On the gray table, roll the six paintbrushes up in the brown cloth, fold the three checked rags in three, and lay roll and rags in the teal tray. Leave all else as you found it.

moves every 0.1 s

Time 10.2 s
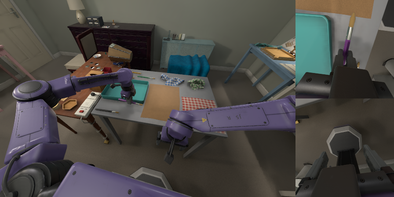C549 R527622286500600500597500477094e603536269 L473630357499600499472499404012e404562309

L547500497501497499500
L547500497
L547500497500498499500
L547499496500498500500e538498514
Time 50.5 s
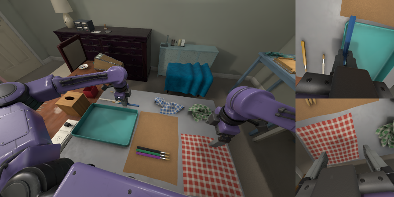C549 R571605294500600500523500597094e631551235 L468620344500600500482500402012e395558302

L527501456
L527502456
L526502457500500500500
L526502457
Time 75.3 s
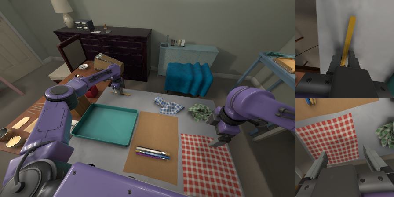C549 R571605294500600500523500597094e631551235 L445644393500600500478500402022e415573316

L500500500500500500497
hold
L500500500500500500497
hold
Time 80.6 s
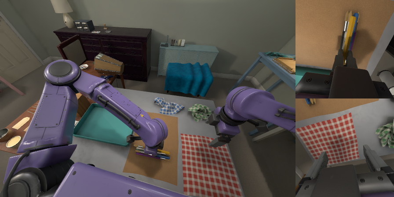C549 R571606294500600500523500597094e631551235 L506633284500600500480500402012e435548317

L502515498
L503510496
L504507496
L504505496
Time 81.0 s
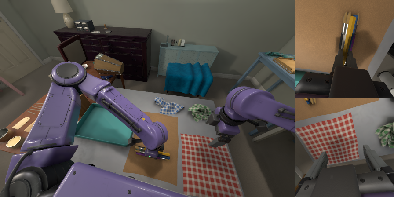C549 R571606294500600500523500597094e631551235 L507636283500600500480500402012e438550318

L503503497
L502502498
L501501499
hold
hold
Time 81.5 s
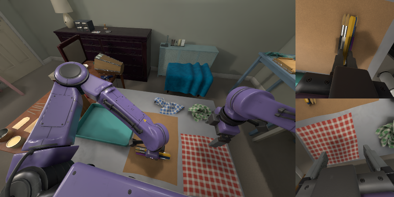C549 R571606294500600500523500597094e631551235 L508637282500600500480500402012e439550318

L500500502
L501500505
L502499510
L503499513
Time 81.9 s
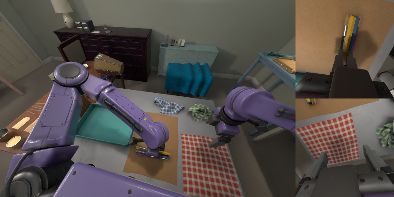C549 R571606294500600500523500597094e631551235 L508637284500600500480500402012e439551318

L504500518e494505501
L504502520499499501500e494508502
L503506516
L502509511
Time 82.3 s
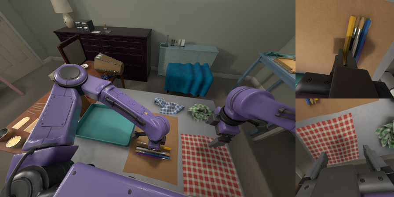C549 R571605294500600500523500597094e631551235 L510638290499600499481499402012e437553319

L501510505
L501510501
L500509500
L500508500
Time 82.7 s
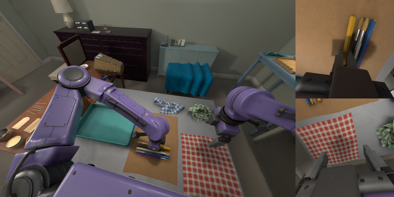C549 R571605294500600500523500597094e631551235 L510641291499600499481499402012e438555319

L500507500
L500507500
L500505500
L500504500
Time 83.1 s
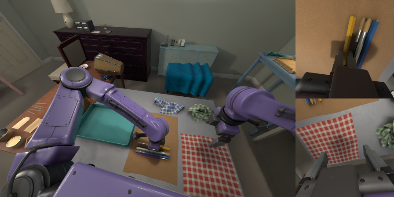C549 R571605294500600500523500597094e631551235 L510644291499600499481499402012e439556320

hold
hold
hold
hold
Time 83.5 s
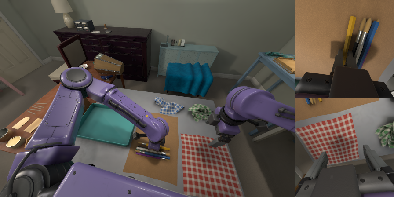C549 R571605294500600500523500597094e631551235 L510644291499600499481499402012e439556320

hold
hold
hold
L500500501500500500505
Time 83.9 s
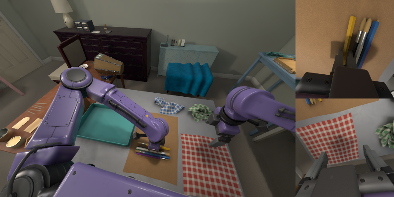C549 R571605294500600500523500597094e631551235 L510644291499600499481499402012e439556320

hold
L500500502
hold
hold
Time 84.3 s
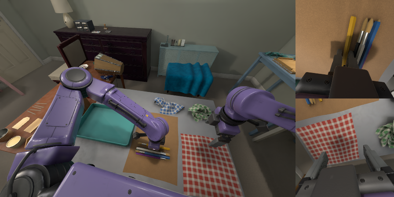C549 R571605294500600500523500597094e631551235 L510644291499600499481499402017e439556320

hold
R496503500500500500493 L500494499
R491506500500500500479 L500488499
R483511499 L500479500e494490497
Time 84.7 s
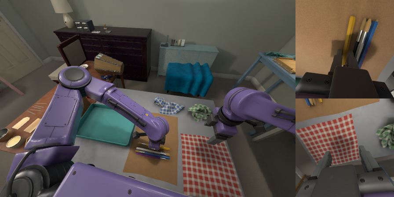C549 R569607294500600500523500597073e631551236 L510642291499600499481499402017e438555320

R477515499500500500484 L499473501500500500503e491487496
R469519499 L495469504e485485494
R462520500500500500491 L491469507500500500503e480485493
R457520501500499500500 L484474511
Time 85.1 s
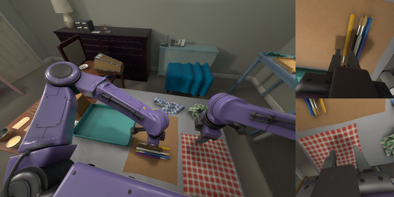C549 R558613294500600500523500597048e627548245 L508631293500600500481499402023e433550318

R455518501500499500492 L479480514500501500505
R454517502 L476485516
R454516501500499501495e471494541 L475487517501501499503
R458515501e472497537 L477489516
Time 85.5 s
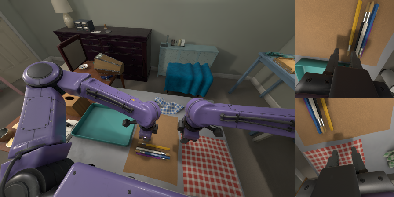C549 R542619294501600499522500598035e618544259 L500625298501600500480500402031e422548314

R464512501500499501497e475499531 L480490514
R473509501e479499523 L485493510
R480507501e485500516 L489495507
L494497504
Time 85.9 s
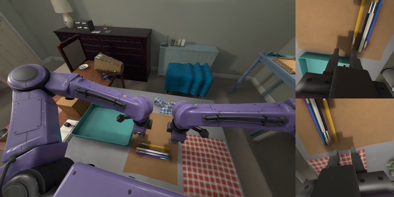C549 R533623294500600499521501598032e610543269 L495623302501600500480500402031e414548311

R495502500
hold
hold
hold
B496500500
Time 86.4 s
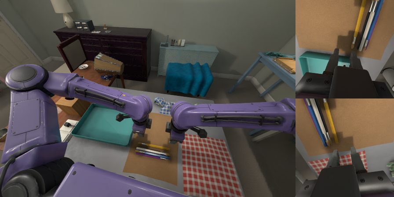C549 R532623294500600500521500598032e609543270 L494623302501600500480501402031e413548311

B485500500
L500500499500501500500 B469500500
B455500500
L499498495 B447500500
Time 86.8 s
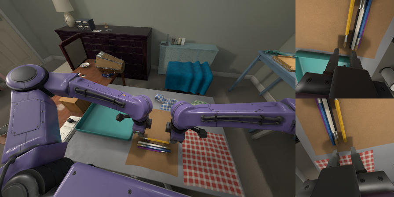C549 R532623294500600499521501598032e608543269 L494623302501600500479500402031e413548310

B444500500
B447500500
B456500500
B470500500
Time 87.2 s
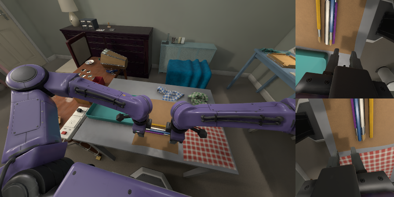C549 R532623294500600500521500598032e609544270 L495623302501600501479501402031e413548312

R500501502500500500500 B485500500
hold
hold
hold
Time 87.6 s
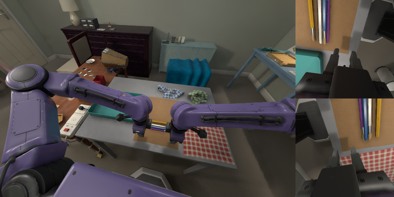C549 R532623294500600500521500598032e609543269 L494623302501600500479500402031e413548310

R500499499
hold
hold
hold
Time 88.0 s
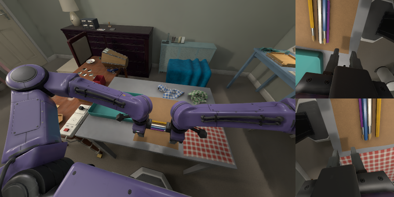C549 R532623294500600500521500598032e609543270 L494623302501600500479500402031e413548311

hold
hold
R500504500 L500504500
R500509500 L500509500500500500503
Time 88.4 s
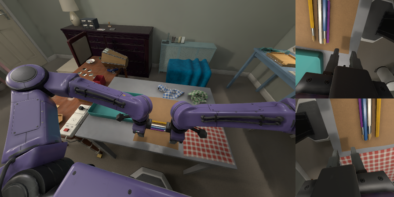C549 R532623294500600500521500598032e609543270 L494623302501600500479500402031e413549311

R500515501 L500515501
R499520501500500500503 L501520500500499500500
R499527501 L501527500
R499531501e497518511 L501531501500499500500e507517508
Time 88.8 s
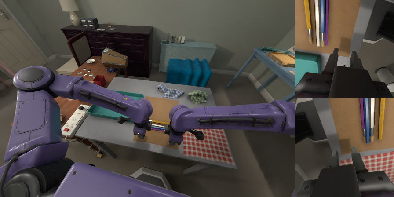C549 R532630294500600500521500598035e608546272 L495630302500600500479500402034e415551313

R500531501e498518510 L501531501500499500500e506518508
R500527501e498517509 L501527501500499500503e506516506
R500521501 L501520501500499500500e505512505
R499515500 L500515500
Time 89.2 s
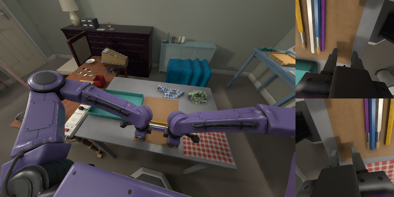C549 R532640295500600500521500598035e607552275 L495639303500600500481500402037e417557315

R499511500 L500512500
R500509500 L500510500
R500508500 L500508500
R500506500 L500506500
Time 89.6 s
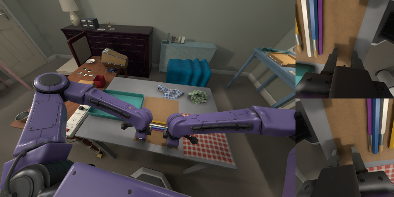C549 R532643295500600500521500598035e606554277 L495644303500600500481500402037e417559316

R500505500 L500504500
R500503500 L500503500
hold
hold
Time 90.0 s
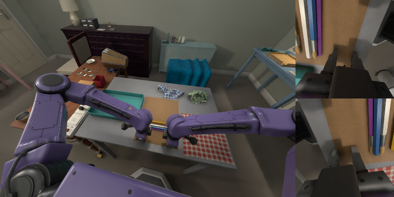C549 R532645295500600500521500598035e606555277 L495645303500600500481500402037e418560316

hold
hold
hold
R500501500 L500501500
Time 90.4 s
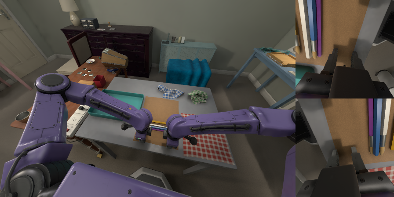C549 R532645295500600500521500598035e606555277 L495645303500600500481500402037e418560316

R500502500 L500502500
R500503500 L500503500
R500503500 L500503500500500500497
hold
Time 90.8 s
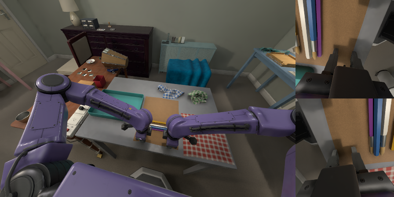C549 R532645295500600500521500598035e606555277 L495645303500600500481500402034e418560316

R500503500500500500496 L500503500500500500497
hold
hold
L500502501
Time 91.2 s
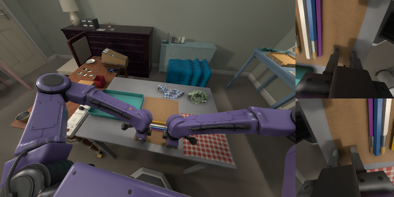C549 R532645295500600500521500598031e606555278 L495645303500600500481500402031e418560317

R500502500500500500495 L500502501500500500494
hold
R501502500500500500495 L500502501500500500496
hold
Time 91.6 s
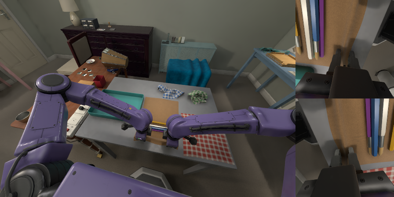C549 R532645295500600500521500598022e606555277 L495645303500600500481500402022e418560316

R501503501500500500495 L500503500500500500495
hold
R500502501500500500496 L500502500500500500495
hold
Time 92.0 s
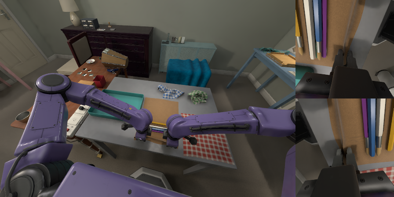C549 R532645295500600500521500598013e606555278 L495645303500600500481500402012e418560317

R500503500500500500496 L500502501500500500497
L500503501
R501503500500500500497 L500503501500500500497
R500502500
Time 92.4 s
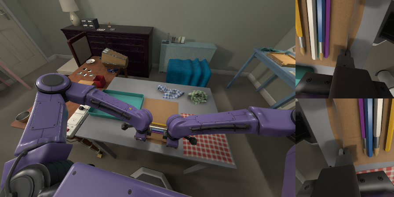C549 R532645295500600500521500598003e606555277 L495645303500600500480500402003e418560316

R500502500500500500497 L499502500500500500497
hold
R501503500
R500503500500500500504 L500503500
hold
L500503500500500500504
hold
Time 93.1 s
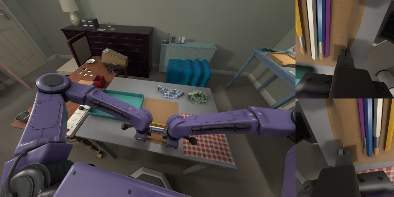C549 R532645295500600500521500598002e606555277 L495645303500600500480500402002e418560316

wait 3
R501501500 L500501500
R501499501 L500500501
R501497502 L500497501
R501494502 L500494502
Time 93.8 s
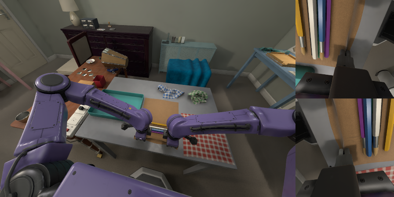C549 R532645295500600500521500598002e606554277 L495645303500600500480500402002e418559316

R500490503 L501490503
R500488503 L501488503500500501500
R501487504499500499500 L501487504
R502488505 L501488505499500501500
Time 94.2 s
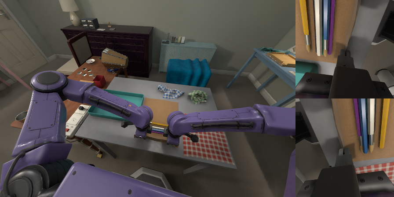C549 R532641296500600500521500598002e606552276 L495641304500600500480500402002e418557315

R502489507499499500500 L502488506
R502489508499500500500 L502489507498500500500
R502490508498500501500e504501497 L502490508498501500500
R502491509498500501500 L502492509498501500500
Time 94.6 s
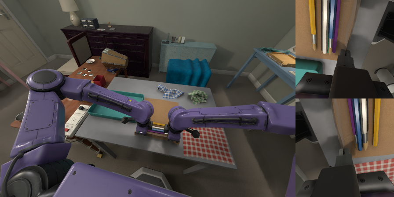C549 R533637299500600498521502598002e606550275 L496637307499600498480498402002e417555315

R502493510497500501500 L502493510498500501500
R503494510497500500500 L503493510497500501500e500502501
R503494510497500500500 L503493511497500501500
R502494511497500500500 L502494511497500500500
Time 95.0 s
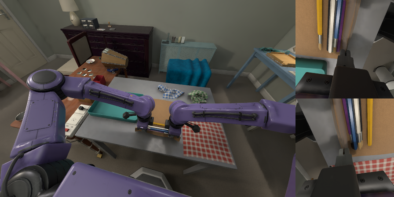C549 R534634303499600494521506598002e607551275 L497634310498600494480494402002e417555315

R502494511497500501500 L502495511497500500500
R502494511497500501500 L502495511497500501500
R503495511497500501500 L503495511496500501500
R503495511496500501500 L503495511496500501500
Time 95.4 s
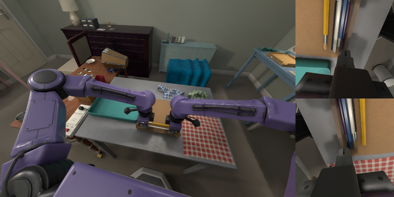C549 R534632307498600490520510597002e606551275 L498632314498599490480490403002e418555315

R503496511496500501500 L503495511496500501500
R503496512496500501500 L503496511496500501500
R503496512496500501500 L503496511496500501500
R503496511495500501500 L503496512496500501500
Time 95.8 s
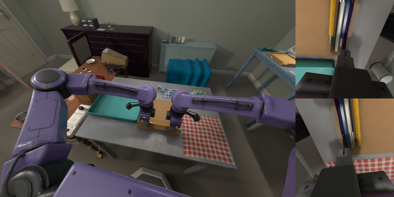C549 R535631311497599485520515597002e605551276 L499631318496599485480485403002e420555316

R503496511495500501500e496506505 L503496512496500501500
R502496511495500501500 L503497511495500501500
R503497511496500501500 L503497511495500501500
R503497512496500501500 L503497511495500501500
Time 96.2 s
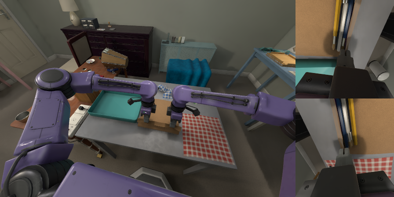C549 R536630315496598479520521596002e604553278 L500630322495598479480479404002e422555317

R503497512496500501500 L503497512495500501500
R502497512495500501500 L502497511496500501500
R502497512495500501500 L502497512496500501500
R503497511495500501500 L502497511496500501500e507505503
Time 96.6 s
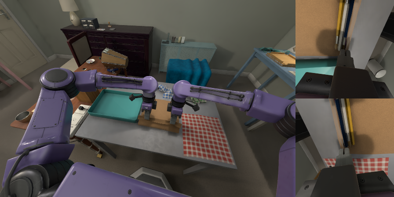C549 R537628319494596473520527594002e602554280 L500629326494596474481473406002e425555317

R503497511496500501500 L503497512495500501500
R503498511496500501500 L503497511495500501500
R502498511496500501500 L503498510496500501500
R502498509496500500500 L502498509497500500500
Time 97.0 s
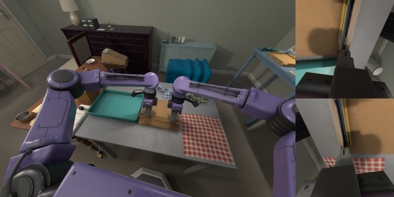C549 R538628323493595468519532593002e599555282 L501628330493595469481468407002e428557319

R502498507497500500500 L501499507497500500500
R501499505 L501499505
hold
L501499501
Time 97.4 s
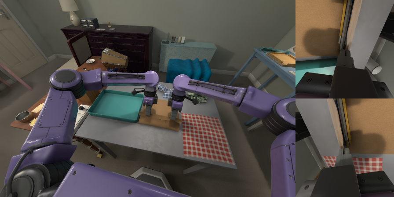C549 R539627324494594467519534592002e597555283 L502627332493594467481466408002e430557319

hold
hold
hold
hold
R501500501499500500500 L500501501499500501500
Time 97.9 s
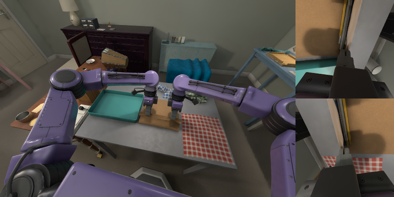C549 R539627324494594467519534592002e597555283 L502627332493594467481466408002e430557319

R501501502498500501500 L500502502498500501500
R501503503497500501500 L501503503497500501500
R501504505496500501500 L501504505497500500500
R501505506495500501500 L502506506496500501500
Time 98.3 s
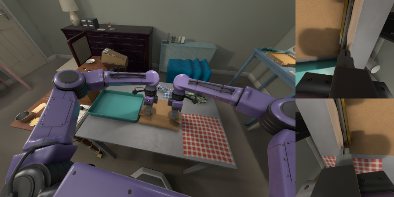C549 R539628326493593464519537591002e596556284 L502628333492593464481463409002e432558319

R501506507495500501500 L502507507495500501500
R502508507495500501500 L502508507494500501500
R502509507494500502500 L502508507494500501500
R502510506494500502500 L502509506494500501500
